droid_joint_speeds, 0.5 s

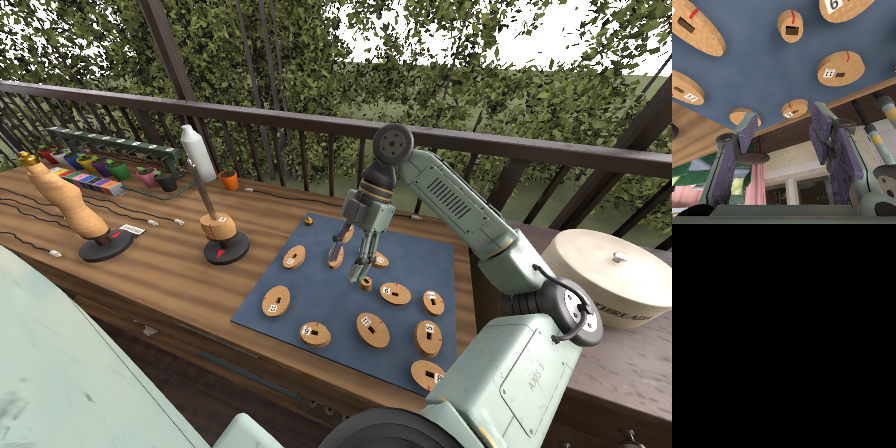R joints 28 83 -61 112 127 -112 -61, 504 193 125, -49 9 -87, -32 -94 8, 61. Torso joints 568. Base. Camera 228 45 506, 64 40 -66, 53 -85 0

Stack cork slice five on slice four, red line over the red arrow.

[0.82, 0.83, -0.58, 0.20, 0.27, 0.17, -1.71, 0.49, -0.001, 0.000, 0.000, 0.000]
